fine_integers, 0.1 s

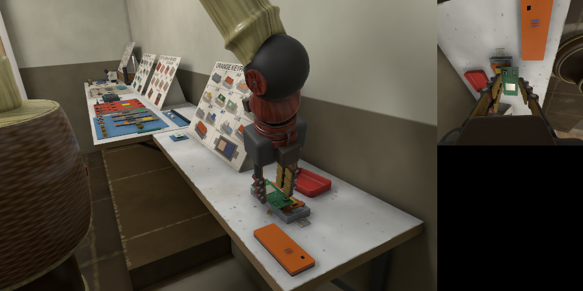R 462 -445 821, 33 29 -90, -93 28 -24, 40. Base. Camera 90 -770 1112, 55 75 -36, 79 -61 -6
46189,-44481,82097,-16508,21257,389,4011,0,0,0

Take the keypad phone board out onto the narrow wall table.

42722,-44171,82126,-17663,21753,985,3062,0,3,1
